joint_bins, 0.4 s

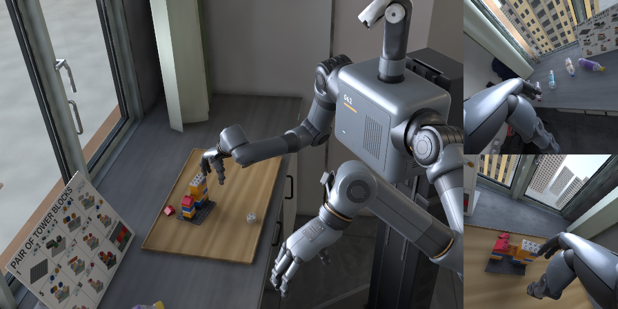R joints -8 24 -10 120 -14 -104 84, 430 -385 160, 1 2 -100, 25 -97 -1, 63, tips 17 9 124, 27 86 125, 6 91 125, -13 40 66. L joints 17 62 7 131 58 -97 36, 511 326 424, 0 0 -100, -100 0 0, 96, tips 17 13 122, 29 -106 123, 6 -107 125, -18 -107 121. Torso joints 736. Base. Camera 899 954 1240, -31 -76 -58, -91 42 -7

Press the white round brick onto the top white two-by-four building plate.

106 107 88 129 90 117 177 138 128 127 128 128 126 128 128 126 128 128 128 128 128 128 128 128 128 128 128 255 128 128 128 128 128 128 128 128 128 128 128 128 128 128 128 128
